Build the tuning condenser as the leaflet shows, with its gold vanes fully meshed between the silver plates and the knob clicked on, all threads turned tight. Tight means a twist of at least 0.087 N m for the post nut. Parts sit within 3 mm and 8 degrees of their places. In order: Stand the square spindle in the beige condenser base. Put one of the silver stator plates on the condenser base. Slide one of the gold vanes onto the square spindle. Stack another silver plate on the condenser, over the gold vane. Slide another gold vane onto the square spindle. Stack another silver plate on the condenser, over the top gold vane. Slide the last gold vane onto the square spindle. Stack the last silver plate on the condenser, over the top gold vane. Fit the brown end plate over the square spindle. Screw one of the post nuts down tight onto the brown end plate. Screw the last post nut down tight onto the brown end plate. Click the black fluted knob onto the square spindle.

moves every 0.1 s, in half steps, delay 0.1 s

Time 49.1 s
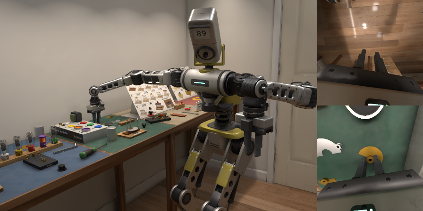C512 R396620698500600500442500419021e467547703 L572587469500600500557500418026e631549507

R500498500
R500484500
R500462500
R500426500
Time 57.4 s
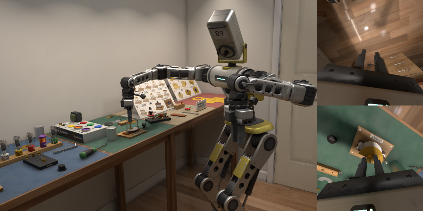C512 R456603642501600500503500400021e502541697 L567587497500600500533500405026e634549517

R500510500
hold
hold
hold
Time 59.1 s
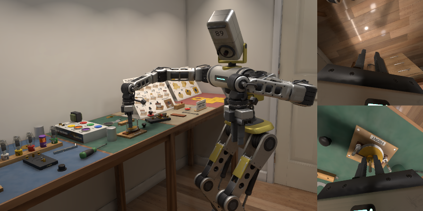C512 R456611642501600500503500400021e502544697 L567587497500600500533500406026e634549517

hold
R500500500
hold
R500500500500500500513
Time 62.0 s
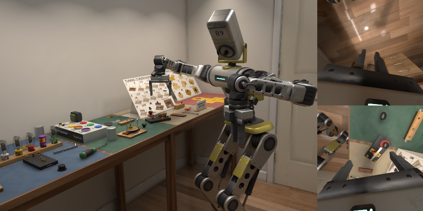C512 R503577696499600499405499531110e536540755 L567587497500600500533500406026e634549517

R555500576499574498500e578556535
R548502575500570500500e573558524
R541502569502564499500e571540520
R537500571501566497500e582514520
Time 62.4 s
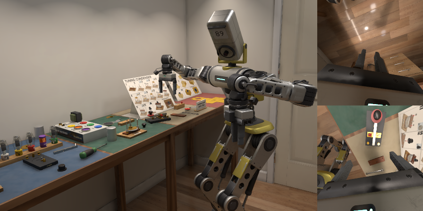C512 R514577712499600499434500575110e553552763 L567587497500600500533500406026e634549517

R539500581501572497500e599500518
R537500586500574500500e607494512
R536500587500576500500e610474504
R532500589502576499500e607454497
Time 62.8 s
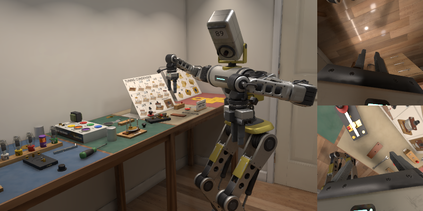C512 R522577729500600499481501598110e573553767 L567587497500600500533500406026e634549517

R527500593502576499500e602434486
R523500593502574499500e587422480
R519500595502574499500e568422475
R516500596500574500500e544450480
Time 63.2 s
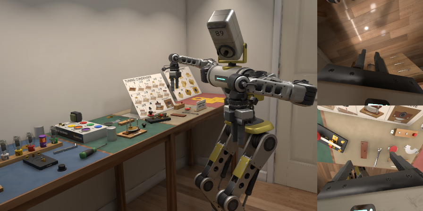C512 R528577749500600500537500593110e595540765 L567587497500600500533500405026e634549517

R514500597500574500500e527476487
R513502595502574499500e515488493
R513502595502574499500e505488496
R513500595502574499500e499492498
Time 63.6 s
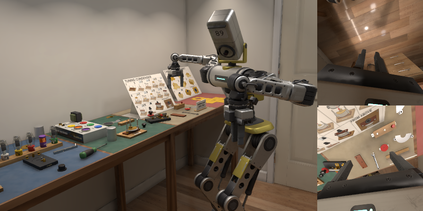C512 R531577770500600499581500559110e601533762 L567587497500600500533500405026e634549517

R513500595503574501500e492492502
R513500595502574499500e485494505
R513500595500574500500
R513504595500574500500
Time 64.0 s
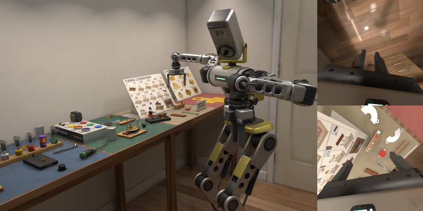C512 R534577791500600499600500506110e600531762 L567587497500600500533500406026e634548517

R513508595502574499500
R511522592502572499500
R509544586502568499500
R508570575502558499500e458534513
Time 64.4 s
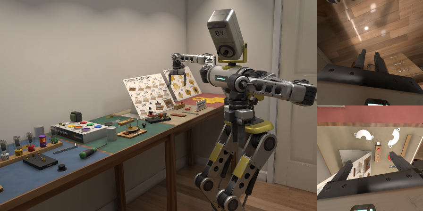C512 R537580811500600499588499453110e592530764 L567587497500600500533500405026e634548517

R505596559502544499500e462548513
R502586537502528499500
R499546516
R499510503501502502500
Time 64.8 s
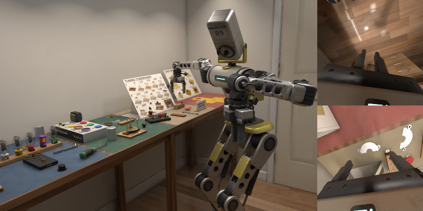C512 R538597822501600499571499430110e584538767 L567587497500600500533500406026e634549517

hold
R499500498500500500500
hold
hold
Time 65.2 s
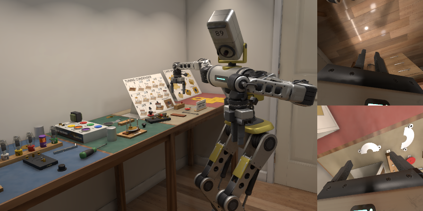C512 R538597822500600500571500429110e584539767 L567587497500600500533500406026e634549517

hold
hold
R498500501
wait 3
R499548503500502500500
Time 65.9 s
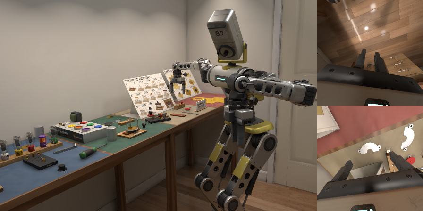C512 R538597822500600500571500429110e583539767 L567587497500600500533500405026e634549517

R500592504500504500500
R500586504500504500500
R501552502
R500524500
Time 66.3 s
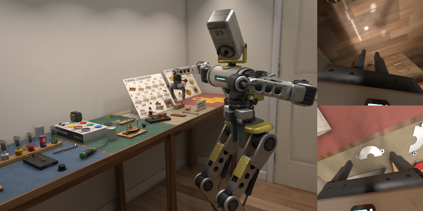C512 R538611823500600499569499428110e582544767 L567587497500600500533500405026e634549517

hold
hold
hold
R500508500
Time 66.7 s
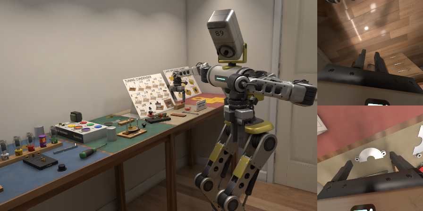C512 R538614823500600500569500428110e581545767 L567587497500600500533500406026e634549517

R497520499501500502500
R497524499
R500522500
R500516500
